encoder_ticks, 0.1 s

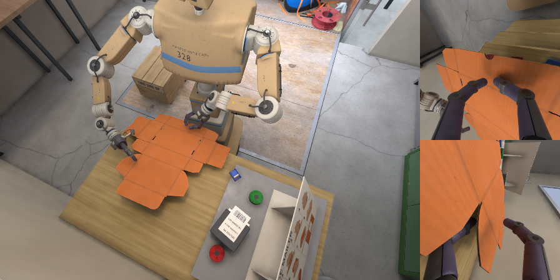R joints 61 39 -91 62 5 36 63, 579 -165 935, 48 85 -21, 4 22 98, 50, tips 0 -34 146, 0 33 147. L joints 76 21 -114 124 -25 -48 65, 301 -9 867, 33 -58 -74, 20 81 -55, 10, tips 0 14 147, 0 -13 147. Torso joints 518. Base. Camera 795 301 1833, -41 -16 -90, -29 96 -4
2746,2493,1017,2751,2103,2455,2763,50,0,-34,146,0,33,147,2916,2286,751,3463,1766,1504,2792,10,0,14,147,0,-13,147,518,0,0,2048

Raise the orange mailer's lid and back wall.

2751,2489,1018,2760,2097,2440,2764,50,0,-34,146,0,33,147,2937,2285,766,3466,1746,1512,2813,13,0,17,148,0,-13,147,518,0,0,2048
